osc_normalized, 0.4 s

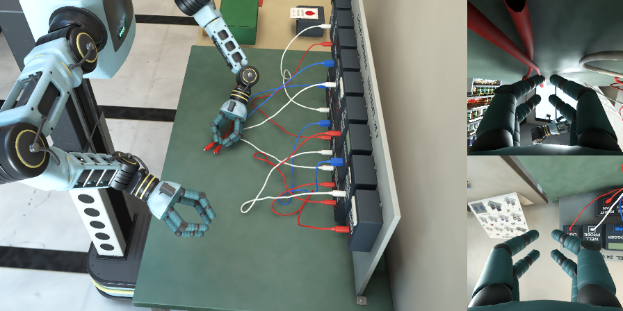R 353 -422 226, 87 -32 -37, 35 94 1, 18, tips 19 -17 131, 19 17 131, -19 17 131, -19 -17 131. L 351 6 27, -31 -79 -53, 93 -36 0, 8, tips 18 14 131, 19 -9 129, -19 -14 130, -19 14 131. Base. Camera 466 -966 1112, -5 64 -76, 100 8 0

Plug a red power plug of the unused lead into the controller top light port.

[0.001, 0.002, 0.001, 0.000, 0.000, 0.000, 0.67, 0.000, 0.000, 0.000, 0.000, 0.000, 0.000, 0.000, 0.000, 0.000, 0.000, 0.000, 0.000, -0.028, -0.037, -0.002, 0.000, 0.000, 0.000, 0.56, 0.005, 0.007, -0.001, 0.000, -0.039, 0.004, 0.000, 0.000, 0.000, 0.000, 0.000, 0.000, 0.000, 0.000, 0.000]
